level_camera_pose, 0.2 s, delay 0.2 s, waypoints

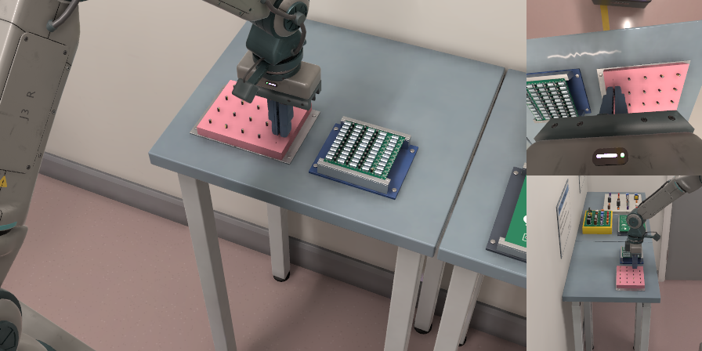R -17 817 801, 0 100 0, -90 0 43, 3. Camera 1651, -4 76 65, 100 5 0
R496704450500600500410500543003

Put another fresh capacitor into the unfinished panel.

R496702450500600500410500543000
